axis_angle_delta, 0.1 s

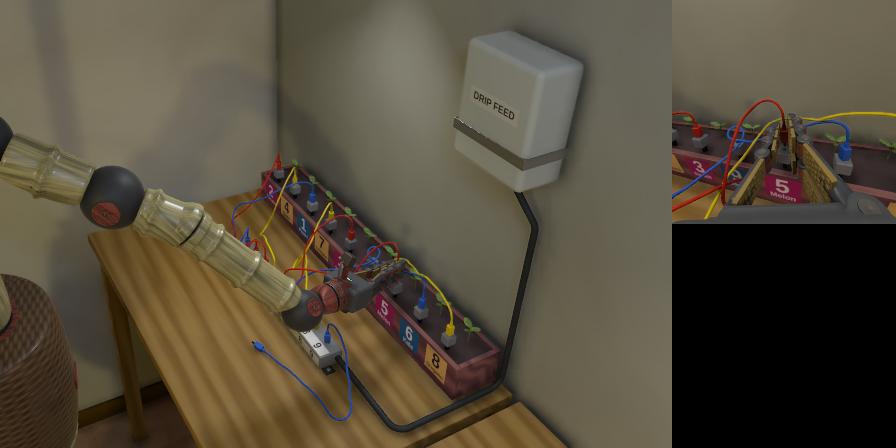R 893 -48 172, 88 45 -14, 46 -89 1, 11. Base. Camera 344 -1210 1141, 28 78 -56, 95 -31 3

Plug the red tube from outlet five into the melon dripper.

position: 0.1 0.1 -0.4; rotation: 0.41 -0.55 0.73 0.7; gripper: 0.0
base: 0.0 0.0 0.0
